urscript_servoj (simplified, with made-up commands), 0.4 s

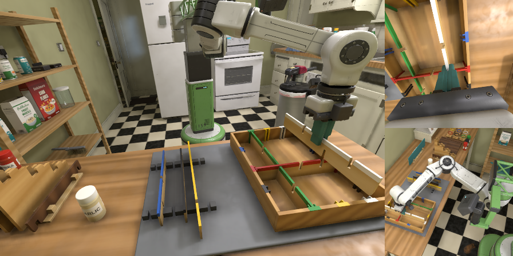R joints 25 107 -109 91 108 -71 66, 911 102 965, -1 0 -100, 10 99 0, 4. Torso joints 388. Base. Camera 1243 -296 1247, -87 14 -47, 20 98 -8
servoj([0.4406, 1.8694, -1.9088, 1.5969, 1.8805, -1.2462, 1.1563])
rq_move(245)
set_torso([0.388])
set_base([0.000, 0.000, 0.0000])

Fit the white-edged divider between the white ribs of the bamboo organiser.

servoj([0.4419, 1.8625, -1.9125, 1.6006, 1.8729, -1.2410, 1.1611])
rq_move(255)
set_base([0.000, 0.000, -0.0001])
